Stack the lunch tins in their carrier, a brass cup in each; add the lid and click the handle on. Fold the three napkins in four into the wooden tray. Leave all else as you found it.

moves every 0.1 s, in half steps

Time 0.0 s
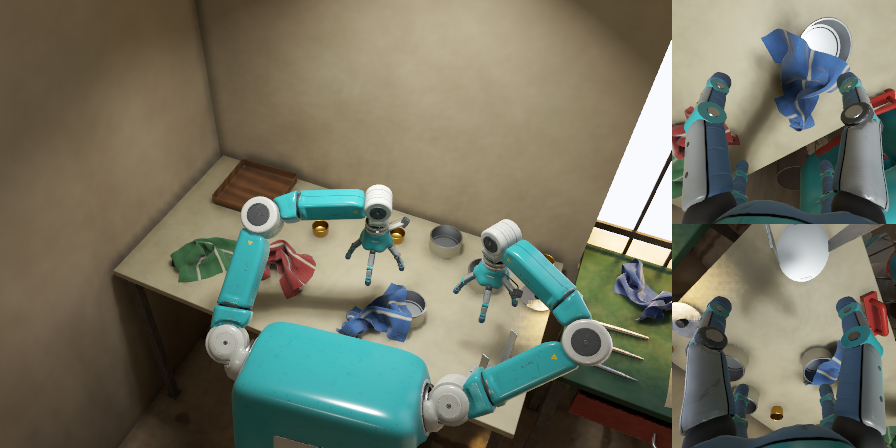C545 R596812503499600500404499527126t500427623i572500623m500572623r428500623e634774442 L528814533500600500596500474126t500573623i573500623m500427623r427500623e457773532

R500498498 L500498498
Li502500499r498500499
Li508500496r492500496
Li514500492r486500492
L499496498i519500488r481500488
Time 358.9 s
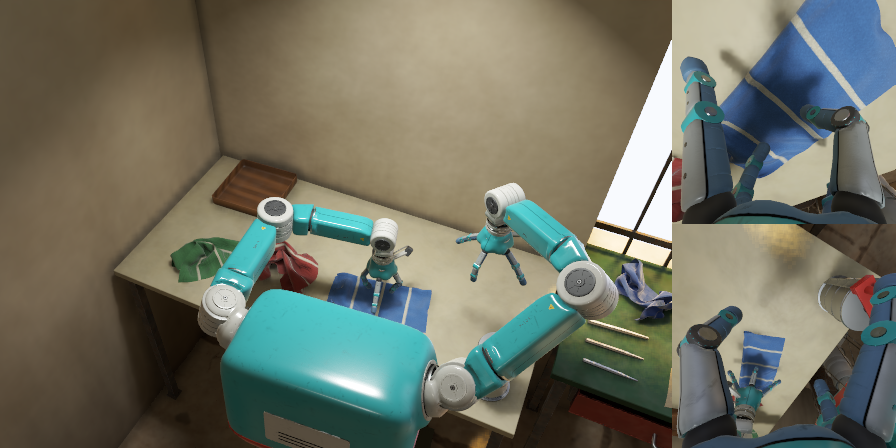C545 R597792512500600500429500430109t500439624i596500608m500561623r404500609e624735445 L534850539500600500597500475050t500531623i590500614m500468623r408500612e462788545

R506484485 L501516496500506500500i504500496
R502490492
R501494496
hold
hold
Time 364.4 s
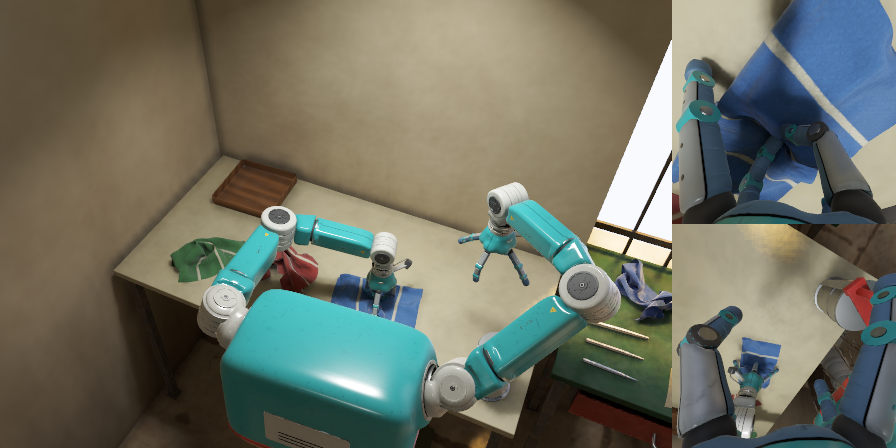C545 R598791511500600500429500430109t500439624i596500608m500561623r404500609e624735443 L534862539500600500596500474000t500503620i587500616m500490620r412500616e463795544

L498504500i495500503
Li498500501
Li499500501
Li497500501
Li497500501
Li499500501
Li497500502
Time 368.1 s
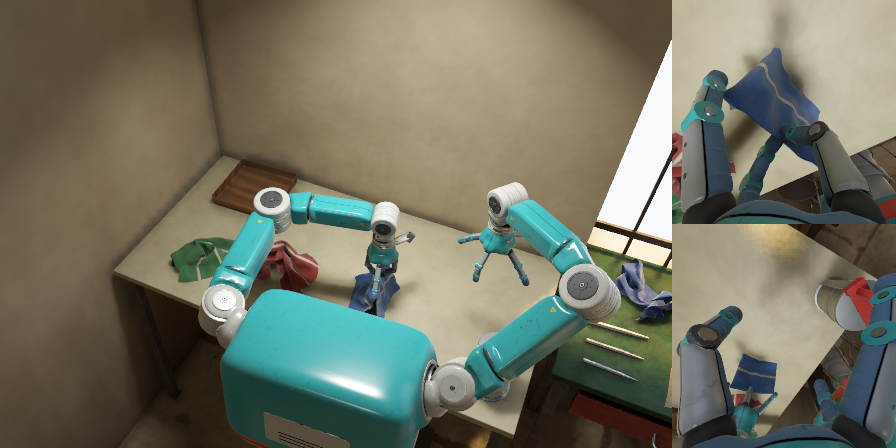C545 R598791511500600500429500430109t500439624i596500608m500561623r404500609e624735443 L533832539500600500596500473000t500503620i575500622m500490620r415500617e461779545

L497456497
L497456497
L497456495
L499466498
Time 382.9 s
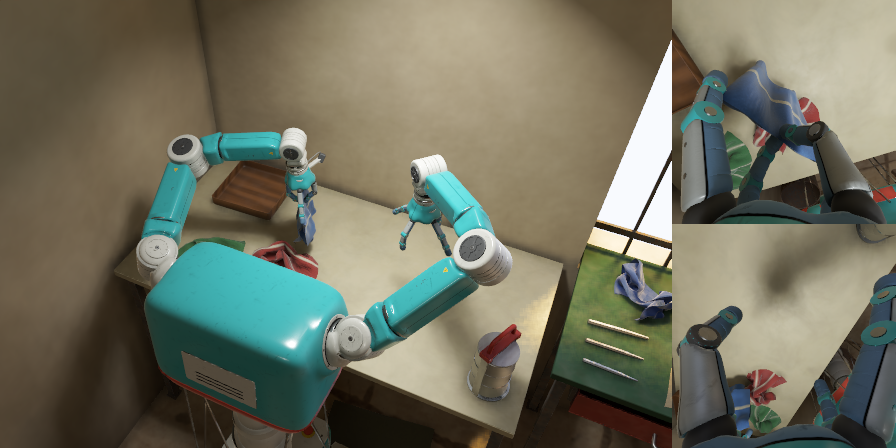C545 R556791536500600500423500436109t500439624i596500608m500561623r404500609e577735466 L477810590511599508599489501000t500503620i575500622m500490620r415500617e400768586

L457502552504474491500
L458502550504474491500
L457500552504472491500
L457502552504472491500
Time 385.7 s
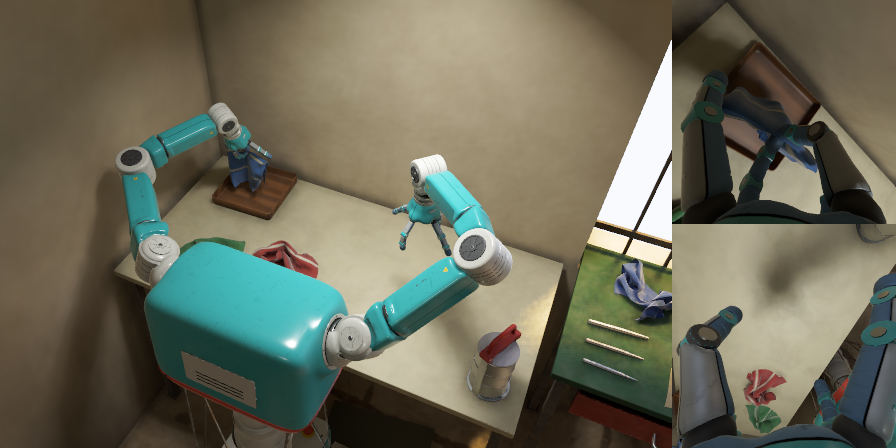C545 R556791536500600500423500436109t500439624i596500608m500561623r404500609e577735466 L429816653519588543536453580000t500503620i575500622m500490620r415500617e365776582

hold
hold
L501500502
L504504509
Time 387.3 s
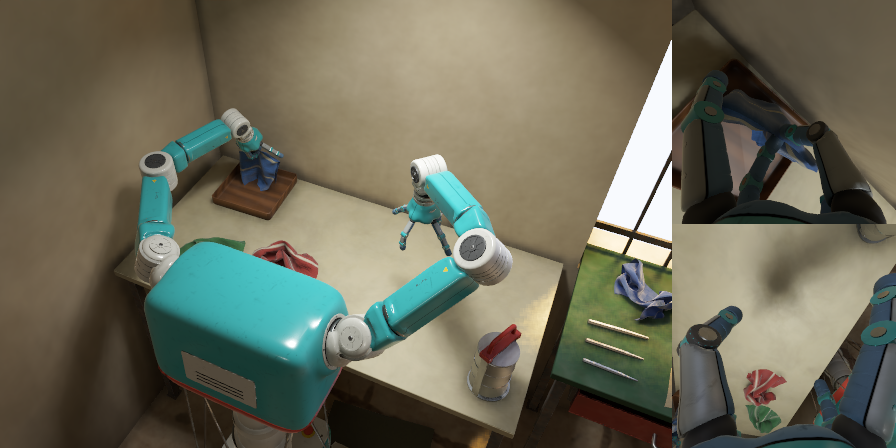C545 R556791536500600500423500436109t500439624i596500608m500561623r404500609e577735466 L436827668521585549533447578000t500503620i575500622m500490620r415500617e378784586

L497530493
L497526487500500502500
L491518477498500501500
L488506471496500501500
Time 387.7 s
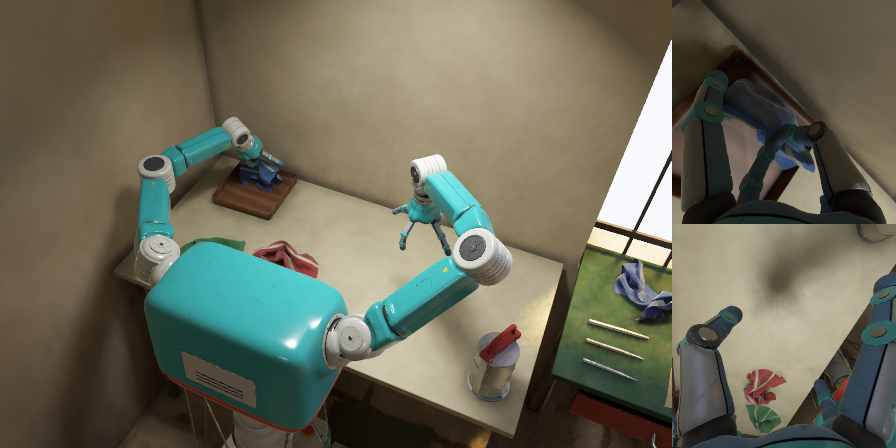C545 R556791536500600500423500436109t500439624i596500608m500561623r404500609e577735466 L435834665520585548534448579000t500503620i575500622m500490620r415500617e376786586

L485502468495500503500
L487502466493500503500
L487504468494500501500
L487506468496500501500
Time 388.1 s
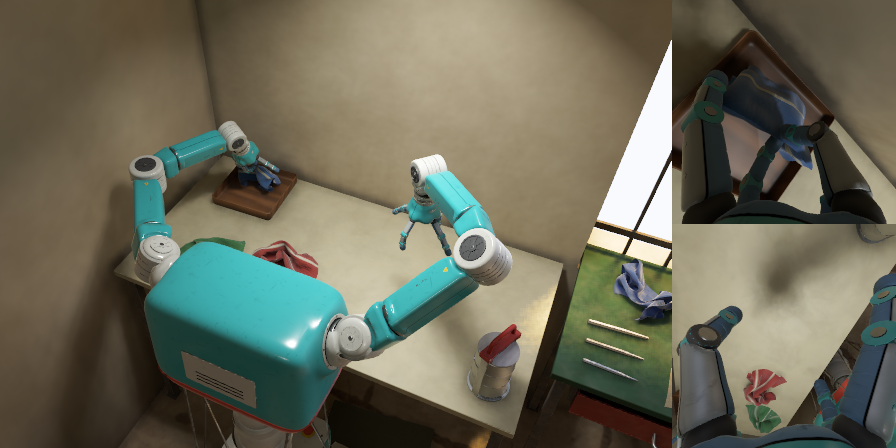C545 R556791536500600500423500436109t500439624i596500608m500561623r404500609e577735466 L432835658519588544534452581000t500503620i575500622m500490620r415500617e370786585

L486512470495500503500
L489516475493500503500
L491522477493500503500
L490524479493500503500
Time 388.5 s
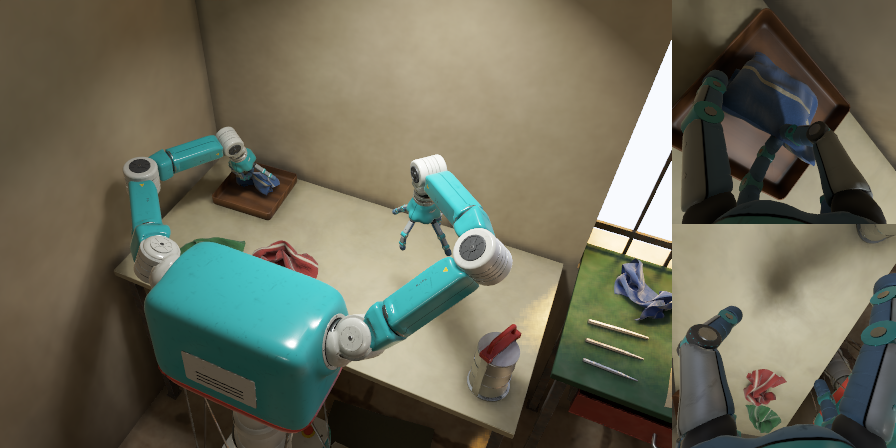C545 R556791536500600500423500436109t500439624i596500608m500561623r404500609e577735466 L430839653517590540535456583000t500503620i575500622m500490620r415500617e366786583

L492522482
L493518484496500501500
L494514488
L496508493498500501500
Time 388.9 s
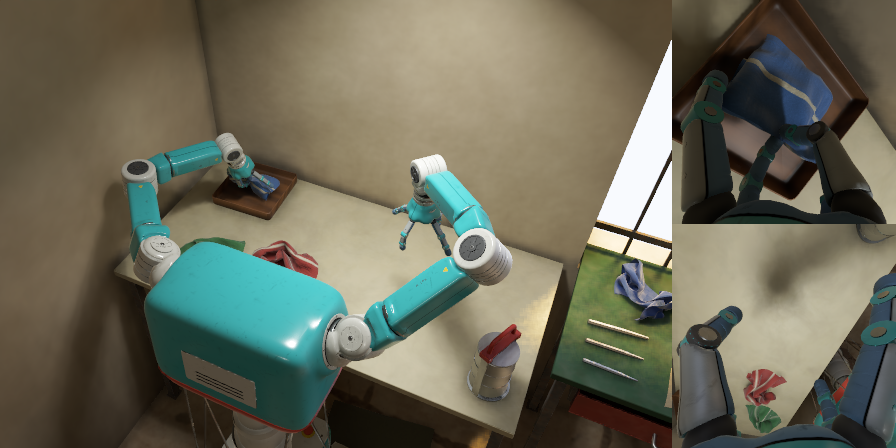C545 R556791536500600500423500436109t500439624i596500608m500561623r404500609e577735466 L428844650516591537536459584000t500503620i575500622m500490620r415500617e365788583

hold
L500498498
hold
hold
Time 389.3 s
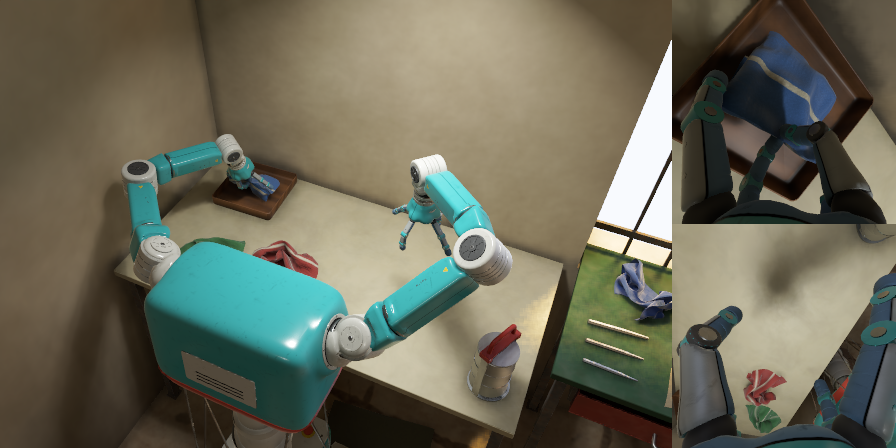C545 R556791536500600500423500436109t500439624i596500608m500561623r404500609e577735466 L428845649516592537536460584000t500503620i575500622m500490620r415500617e365788583

hold
L499498498
L499500496
L497504493
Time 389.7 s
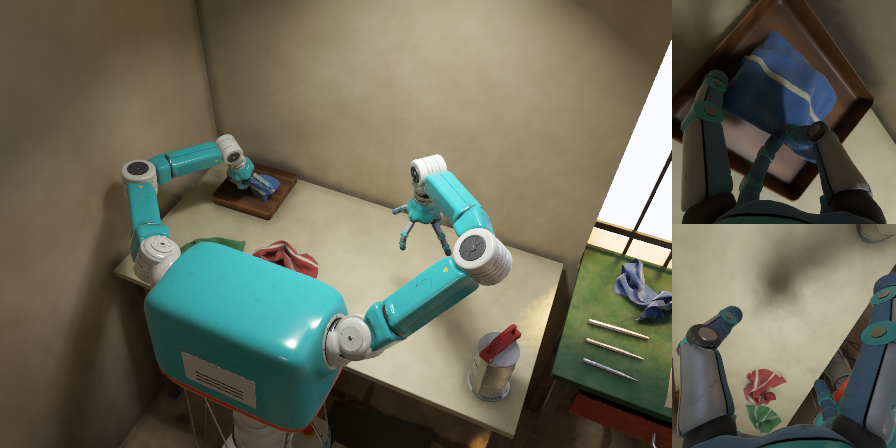C545 R556791536500600500423500436109t500439624i596500608m500561623r404500609e577735466 L428845649516592537536460584000t500503620i575500622m500490620r415500617e365788583

L496506493498500500500
L496508493
L497506495498500501500
L497506493
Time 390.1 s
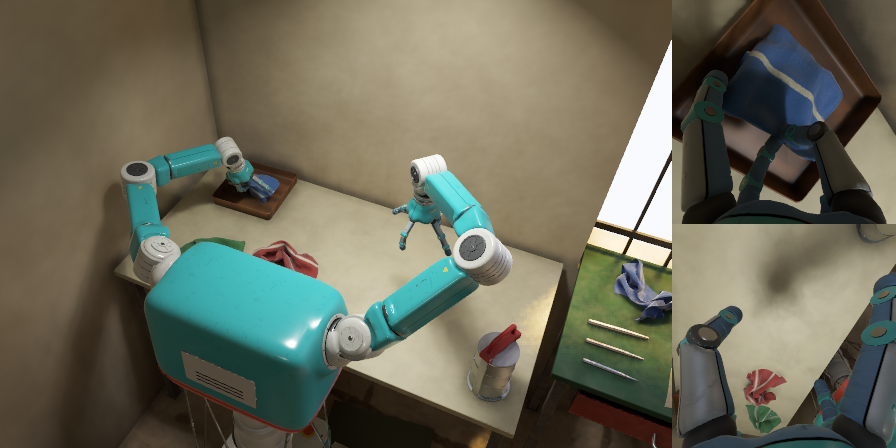C545 R556791536500600500423500436109t500439624i596500608m500561623r404500609e577735466 L427847648515592536536461585000t500503620i575500622m500490620r415500617e364789583

L497506493
L496508493498500500500
L497506493498500501500
L497506493
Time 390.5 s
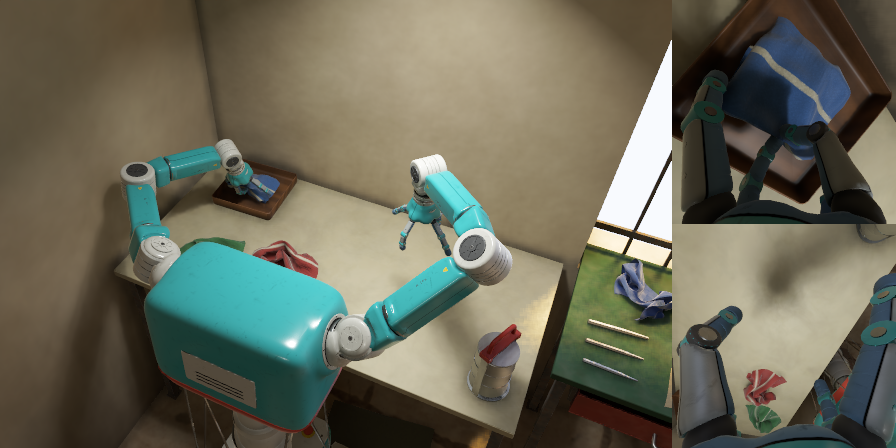C545 R556791536500600500423500436109t500439624i596500608m500561623r404500609e577735466 L427850647515593534536463585000t500503620i575500622m500490620r415500617e364790582

L497506493
L496506493498500500500
L497506493
L497506495498500501500
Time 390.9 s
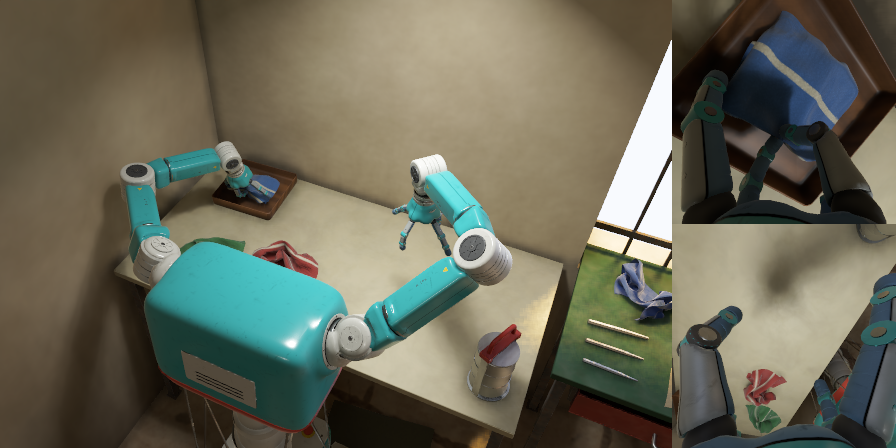C545 R556791536500600500423500436109t500439624i596500608m500561623r404500609e577735466 L426852646515593534536463586000t500503620i575500622m500490620r415500617e363790582

L497508493
L496508493498500501500
L496506493
L497506493
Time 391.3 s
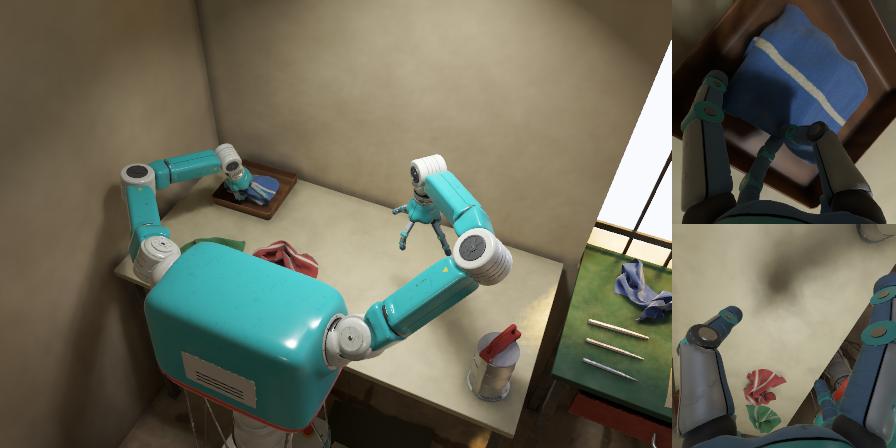C545 R556791536500600500423500436109t500439624i596500608m500561623r404500609e577735466 L425854644513594532537465586000t500503620i575500622m500490620r415500617e363791582

L497506493498500500500
L495506495
L495506495498500501500
L497504493
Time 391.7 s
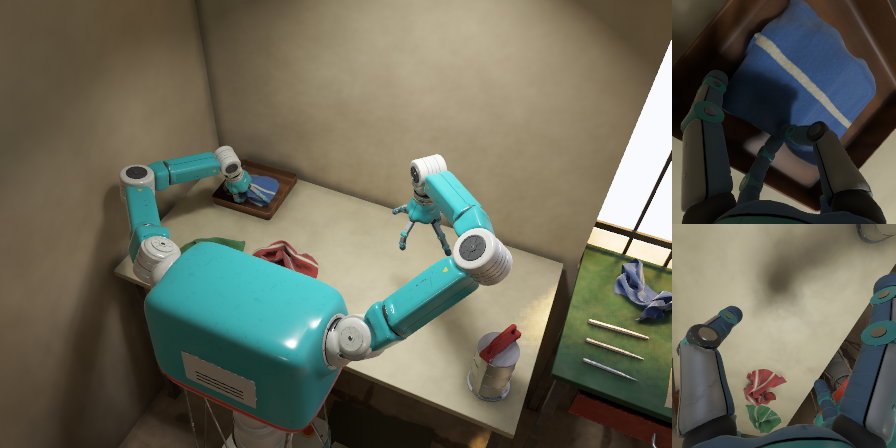C545 R556791536500600500423500436109t500439624i596500608m500561623r404500609e577735466 L425856643513594531537467587000t500503620i575500622m500490620r415500617e363792582

L499502496
L499500498
hold
hold
Lm500522485
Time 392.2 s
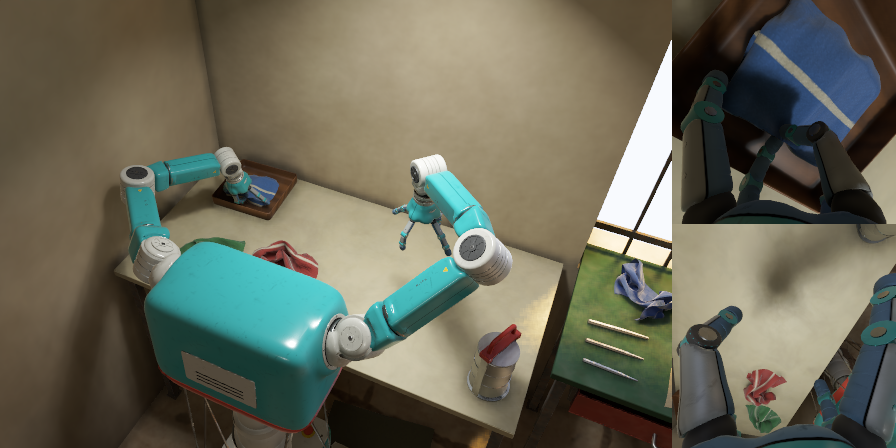C545 R556791536500600500423500436109t500439624i596500608m500561623r404500609e577735466 L425857643513594530537467587000t500503620i575500622m500490620r415500617e363792582

Lt500492494i505500497m500515490r498500498
Lt500506500i514500492m500501499r493500495
Lt500516503i514500492m500491503
Lt500517504i516500490m500488504r493500495
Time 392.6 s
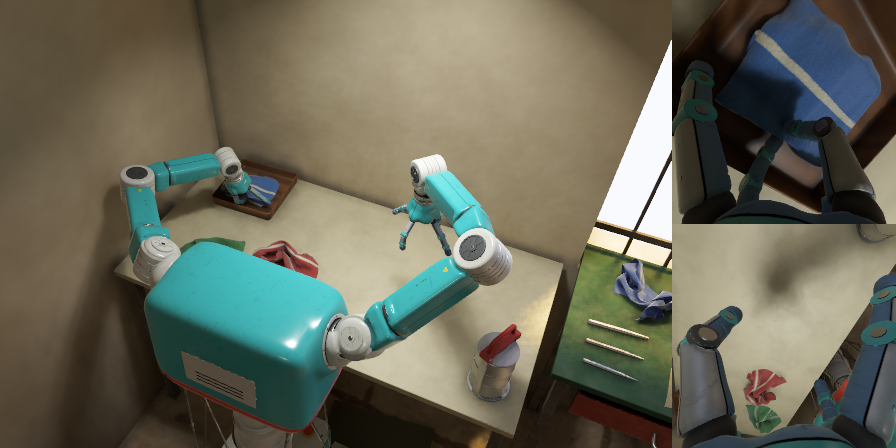C545 R556791536500600500423500436109t500439624i596500608m500561623r404500609e577735466 L425857643513594530537467587012t500513621i588500615m500487621r410500614e363792582

Lt500513503
Lt500505501i507500495m500494502r497500497
Lt500501500r497500497
Lt500499500r497500497
hold
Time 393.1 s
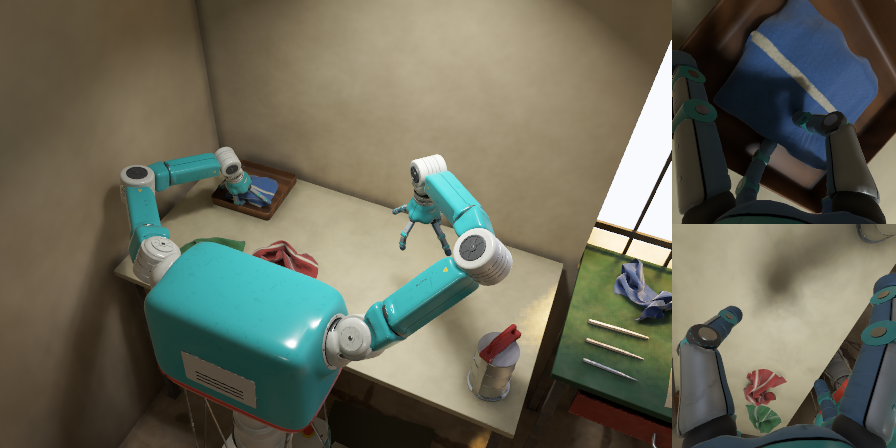C545 R556791536500600500423500436109t500439624i596500608m500561623r404500609e577735466 L425856643513594530537467587027t500520623i595500610m500480623r409500613e363792582

Lm500498500r496500497
hold
Li502500498
Lr497500497
Lr497500497
hold
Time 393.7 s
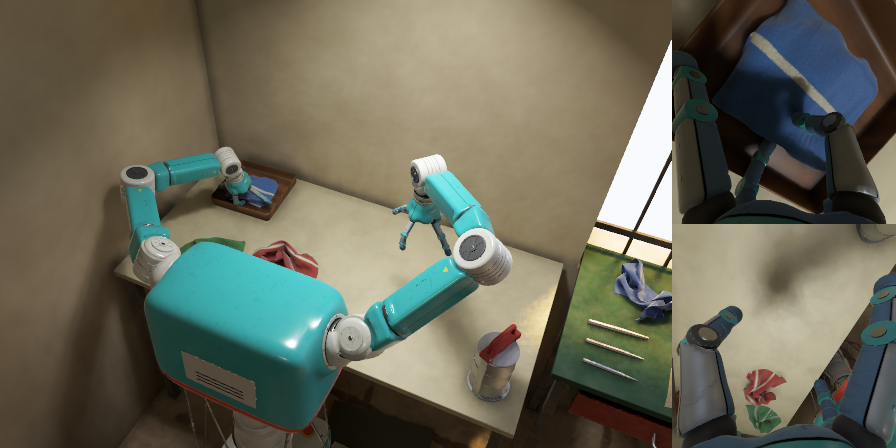C545 R556791536500600500423500436109t500439624i596500608m500561623r404500609e577735466 L425856643513594530537467587028t500520623i595500610m500479623r406500611e363792582

Lr498500498
Lm500500501
L499494498
L497486495m500501500r498500498
L498476491
L496468489e489478495
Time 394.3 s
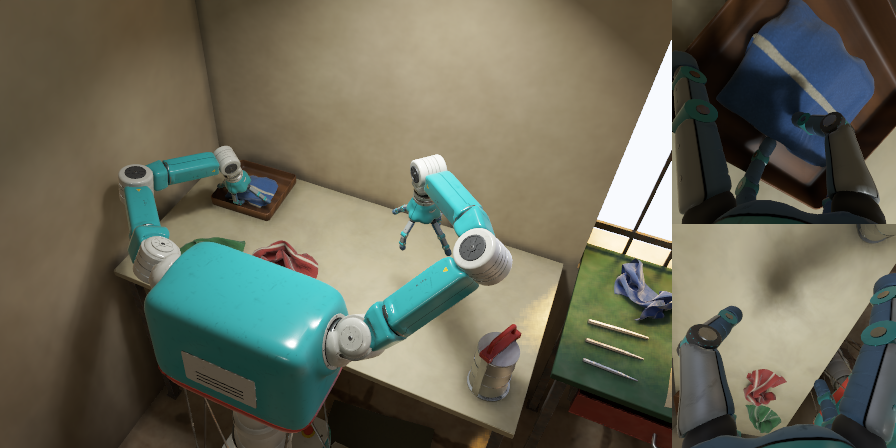C545 R556791536500600500423500436109t500439624i596500608m500561623r404500609e577735466 L424854642513594530537467587028t500520623i595500610m500479624r408500612e362791582

L494460488r498500498
L495458486m500501500r496500496
L497456485498500501500
L499456485493500503500
